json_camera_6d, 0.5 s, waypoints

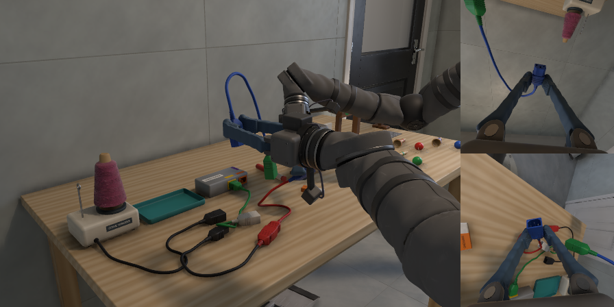R 166 45 943, -2 94 -34, -26 -33 -91, 25. L 14 -49 712, -69 -23 68, -72 26 -64, 23. Camera 1218, -2 -95 -32
{"right": {"position": [0.166, 0.045, 0.943], "rotation": [0.966, -0.066, -0.249, -0.257, -0.331, -0.908], "gripper": 0.025}, "left": {"position": [0.014, -0.049, 0.712], "rotation": [0.030, 0.936, 0.350, -0.722, 0.262, -0.640], "gripper": 0.023}}

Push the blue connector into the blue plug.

{"right": {"position": [0.136, 0.031, 0.954], "rotation": [0.851, -0.418, -0.317, -0.508, -0.503, -0.699], "gripper": 0.000}, "left": {"position": [0.126, -0.059, 0.789], "rotation": [-0.465, 0.837, 0.288, -0.729, -0.177, -0.662], "gripper": 0.000}}
